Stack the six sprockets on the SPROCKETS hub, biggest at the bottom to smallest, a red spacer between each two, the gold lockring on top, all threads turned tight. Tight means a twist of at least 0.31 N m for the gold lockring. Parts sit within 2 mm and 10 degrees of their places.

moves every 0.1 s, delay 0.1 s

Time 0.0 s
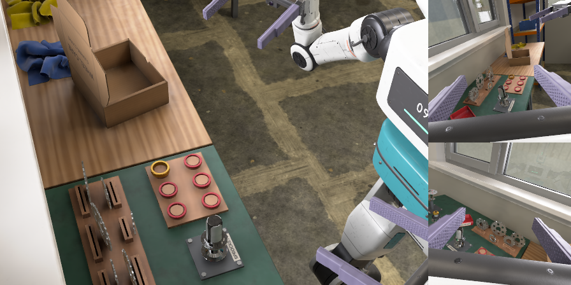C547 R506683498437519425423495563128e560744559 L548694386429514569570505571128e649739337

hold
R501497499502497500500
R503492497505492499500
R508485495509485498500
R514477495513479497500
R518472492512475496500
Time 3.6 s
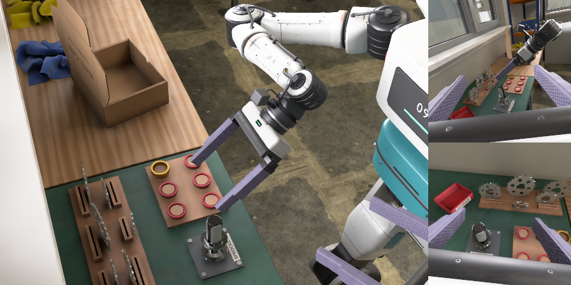C547 R493733440429564470465504593128e515703530 L548694386429514569570505571128e649739337

R497501509505502501500
hold
hold
hold
R489501499
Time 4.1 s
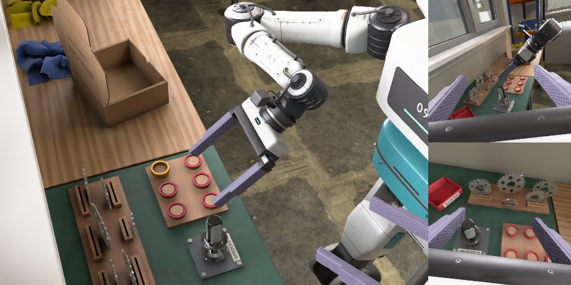C547 R492733443428564474466500594128e514703529 L548694386429514569570505571128e649739337

R475504498499499500500
R460511496499496502500
R449518495499494503491
R444523495498493503500
R442525494498493504500
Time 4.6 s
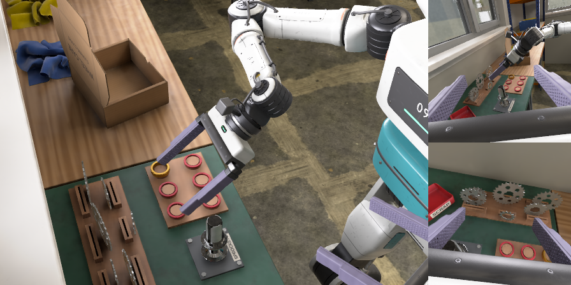C547 R470740440428562468460500591126e517705537 L548694386429514569570505571128e649739337

R445525494498493504500
R451524493498494503500
R463519494498496503500
R477513495
R490506497
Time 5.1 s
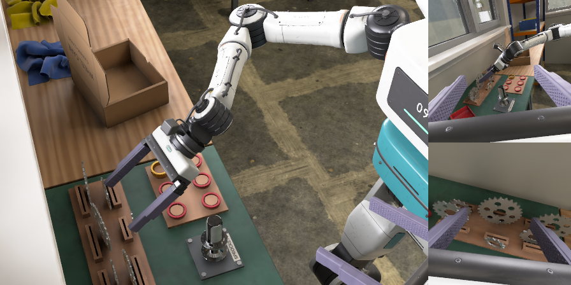C547 R447751438428557461452500588119e518710536 L548694386429514569570505571128e649739337

hold
hold
R500500500
R498501499
R493506496
R488511493
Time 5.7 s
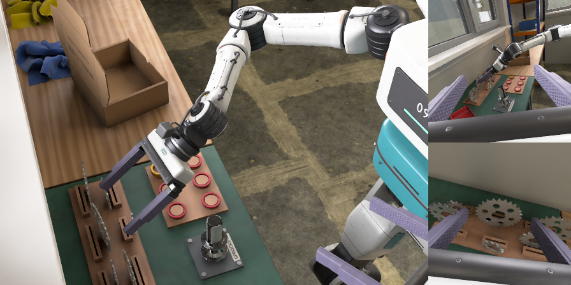C547 R445752437428557460452500588119e518710534 L548694386429514569570505571128e649739337

R485514491
R484514490
R486513492501500500500
R489510494
R494505497
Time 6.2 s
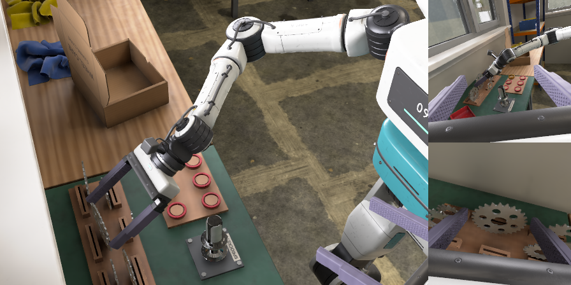C547 R438760432428558461452499588119e516713527 L548694386429514569570505571128e649739337

hold
R500500500
R500500500499500500481
hold
hold
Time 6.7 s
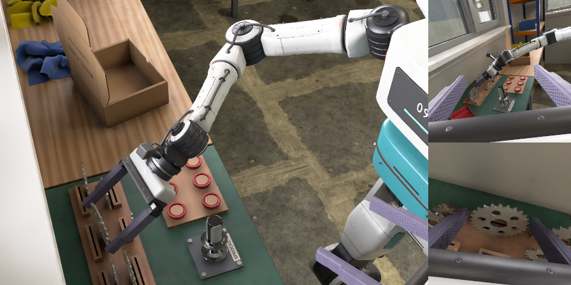C547 R436760432428557460452500588117e516714527 L548694386429514569570505571128e649739337

hold
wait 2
R500489500500500500493
R500477500500501499500
R502462500496506495500
R504455501491512490504
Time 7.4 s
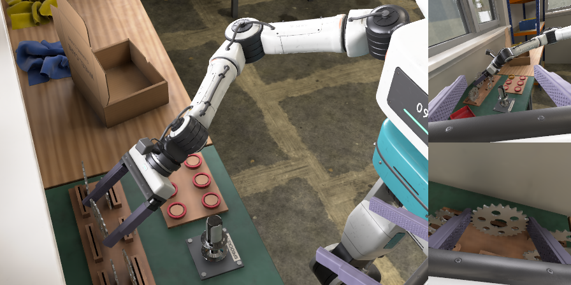C547 R436756432428558461452501588105e516711527 L548694386429514569570505571128e649739337

R506457501487518486500
R508465500485521484500
R511472500484523483500
R514475501484523482500e496487488
R518479500484523482500
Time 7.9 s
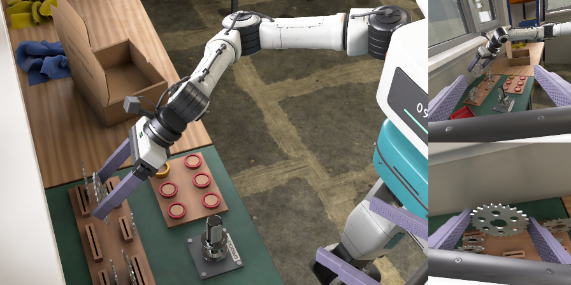C547 R441734432434569470493535594105e512702521 L548694386429514569570505571128e649739337

R521482499484523482500
R525488499484523482500
R528492498483523482500
R529496498483523482500
R530500498484523482500
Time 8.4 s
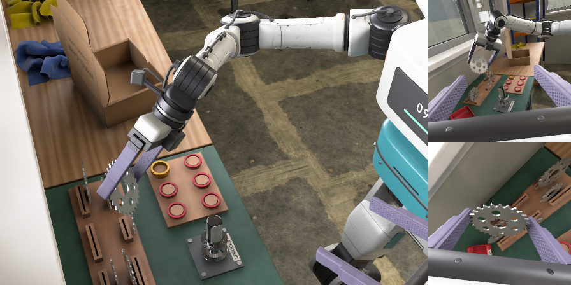C547 R455726432447580472546555570105e512701517 L548694386429514569570505571128e649739337

R531504498484523482500
R531506497484523482500
R530509497484523482500
R530510496484523482500
R529511497483523482500
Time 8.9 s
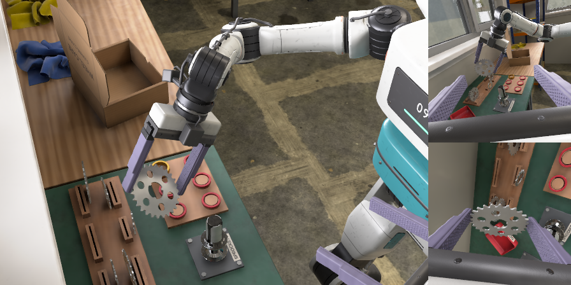C547 R471729430462586466585547524105e513708517 L548694386429514569570505571128e649739337

R529513497483523482500
R529515496484523481500
R529516496484523482500
R532519495485521483500e511522515
R533522495487518486500e513523515
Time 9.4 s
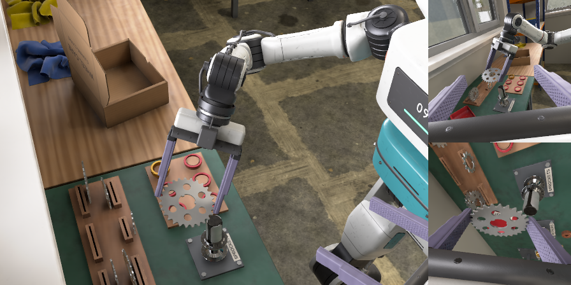C547 R486736428473585454596519477105e517719522 L548694386429514569570505571128e649739337

R526521497492511491500
R517517498496505495500
R508509499
hold
R500500500
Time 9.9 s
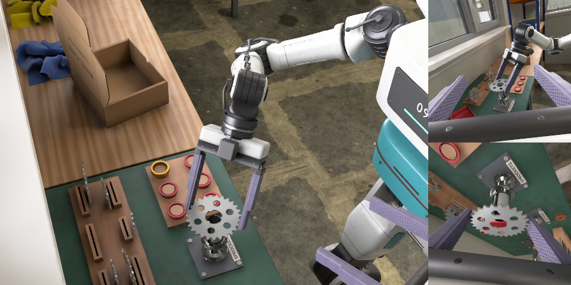C547 R498746427476582448591500458105e522727527 L548694386429514569570505571128e649739337

hold
hold
R500504500
R500509500
R500512501
R501513500
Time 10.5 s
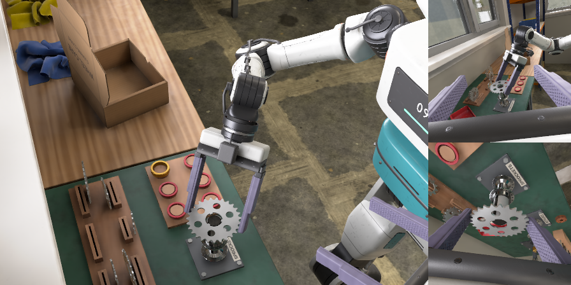C547 R498749427476582448591500458105e523729528 L548694386429514569570505571128e649739337

R500515500
R500517500500501500500
R500518500
R500517500500500500500
R500515500
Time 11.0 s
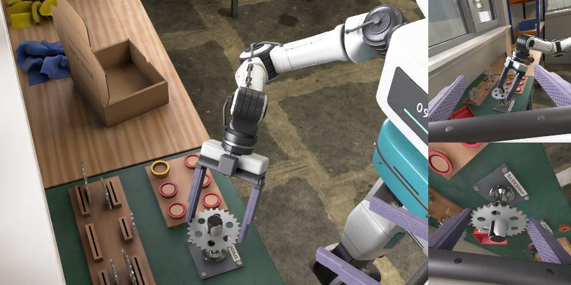C547 R498758427476582448591500458105e526732530 L548694386429514569570505571128e649739337

R500512500500500500513
R500506500
hold
R500500500
hold
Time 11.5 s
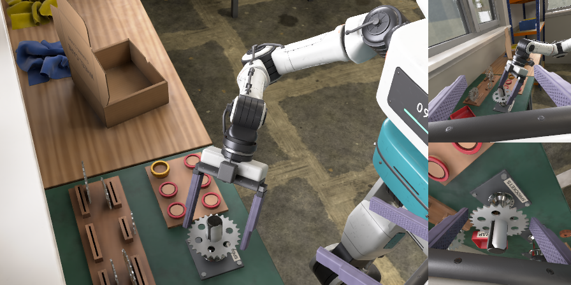C547 R498762427476582448591500458118e527733531 L548694386429514569570505571128e649739337

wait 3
R500490501503497502500
R500480501506494504500
R499475501512488508500
R498476503517482512500
R497477505520479514500
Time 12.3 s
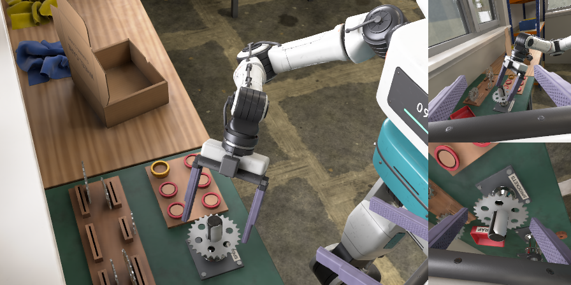C547 R497753427475586456595513472118e520725524 L548694386429514569570505571128e649739337

R495480507521478515500
R494483509521477515500
R492486511521478514460
R490490513521478515460e491471495
R488495516521478515460e493470501
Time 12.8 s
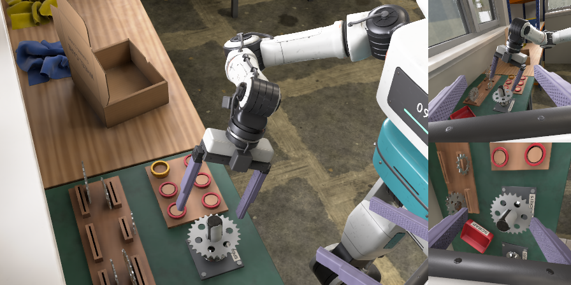C547 R494744432464591478588541523118e513710516 L548694386429514569570505571128e649739337

R487501517521478515500e496478504
R487506516521478515460e498487504
R488509515521478515468e500495503
R489510514521478514500e500496505
R490512514521478514500
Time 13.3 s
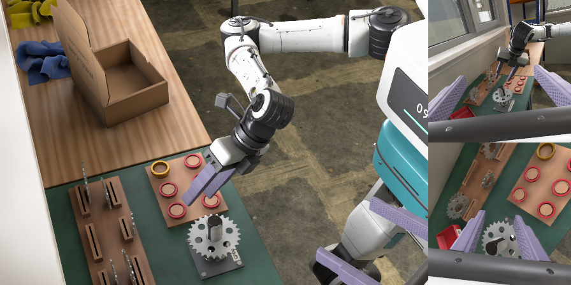C547 R487746441444583494555542572051e512703518 L548694386429514569570505571128e649739337

R490513513521478515500
R490513512520477515500
R490514512520478515500
R490516511520479514500
R490519511518481512500
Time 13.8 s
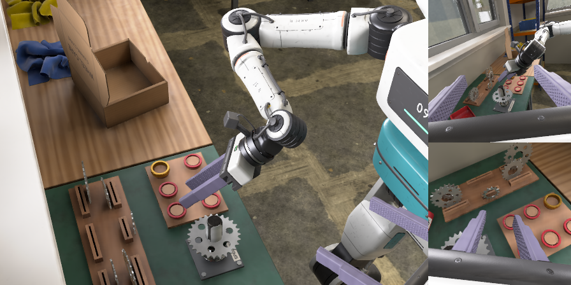C547 R482752447426567496513520597051e513702522 L548694386429514569570505571128e649739337

R491519510512487508500
R492517508507493505500
R495510504
hold
hold
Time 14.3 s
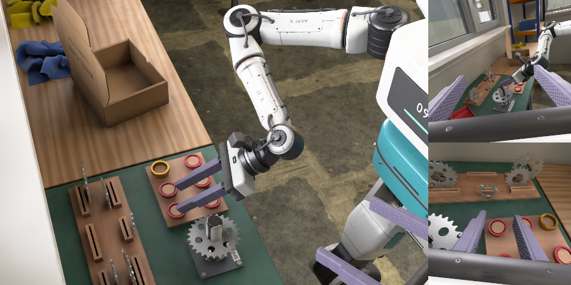C547 R478761452418557492491500600051e514704527 L548694386429514569570505571128e649739337

R498506500
R496512500
R495515500
R495515500
R496513500
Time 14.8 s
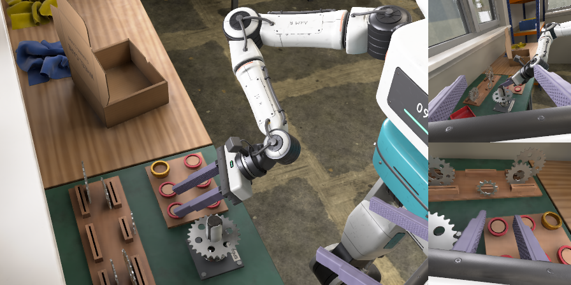C547 R476766452418557493491500600051e514707527 L548694386429514569570505571128e649739337

R497511499
R498506499
hold
hold
R500500500500500500487
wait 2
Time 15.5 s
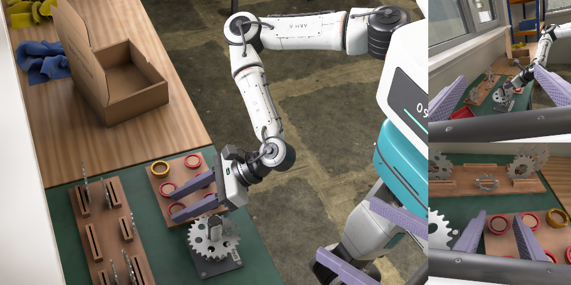C547 R475770452418557493491500600051e515708527 L548694386429514569570505571128e649739337

hold
R500500500500499500495
hold
hold
hold
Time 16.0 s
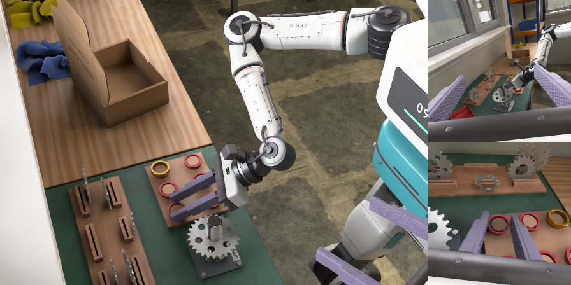C547 R475770452418557492490500600041e515708527 L548694386429514569570505571128e649739337

R500490500
R502478498
R507466492e496484493
R512458485e494481485
R519455476500495500500e494478484
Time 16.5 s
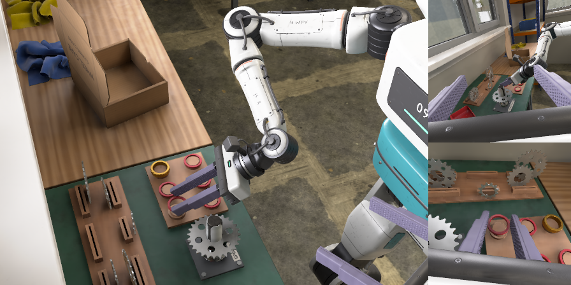C547 R476761450418557492490500599041e514704527 L548694386429514569570505571128e649739337

R525458469500489500500e495480487
R529463464500485500500
R530470462500484500500
R526483467500488500500
R520496475500494500500
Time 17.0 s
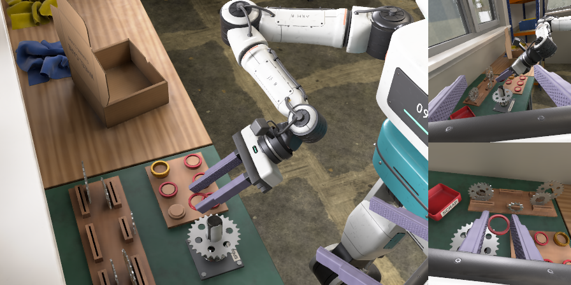C547 R491739431422557474468500595041e511693515 L548694386429514569570505571128e648739337

R512506485
R505510493
R501508498
hold
hold
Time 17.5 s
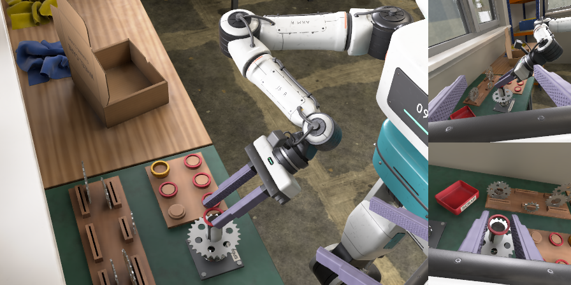C547 R495741426423557472465500594041e511695510 L548694386429514569570505571128e648739337

hold
R500504500500500499500
R500508500501500498500
R500510500501500498500
R500511500
R500514500
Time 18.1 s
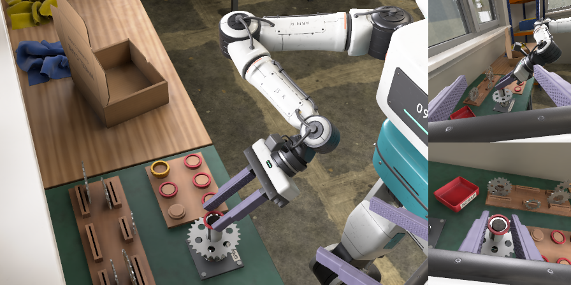C547 R496745426425559472465500594041e511697510 L548694386429514569570505571128e648739337

R500517500
R500518500
R500517500
R500515500
R500511500500500500511
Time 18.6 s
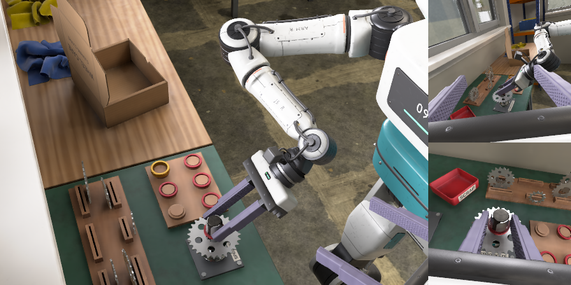C547 R496753426425559472465500594041e511701510 L548694386429514569570505571128e648739337

R500507500
hold
hold
hold
hold
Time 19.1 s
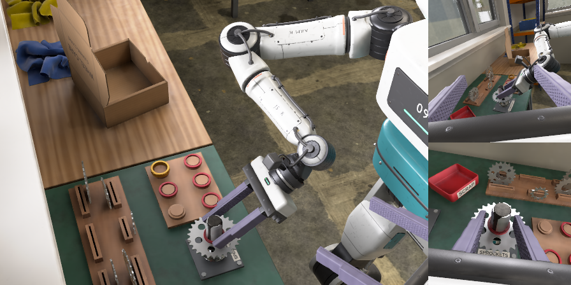C547 R495756426425559472465500594052e511703510 L548694386429514569570505571128e648739337

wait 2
R500490500
R500478500
R500464501
R498452502499500499540
R494446505495501497540
